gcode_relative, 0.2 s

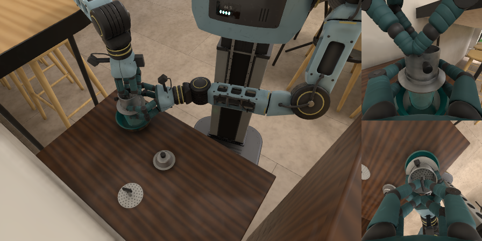R 352 -255 156, 0 0 -100, -94 -35 0, 0, tips 19 -6 130, 19 10 130, -19 3 129, -19 -7 129. L 354 -269 94, 48 -87 -7, -88 -48 0, 52, tips 19 34 131, 19 -34 131, -19 -38 131, -19 38 131. Base. Camera 748 77 654, -54 -25 -80, -36 93 -5

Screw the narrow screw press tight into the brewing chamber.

T1 G91 G1 X7.4 Y-1.2 Z-0.9 A0.0 B0.1 C-22.7 S0.0
T2 G91 G1 X0.0 Y0.0 Z0.0 A0.0 B0.0 C0.0 S37.6
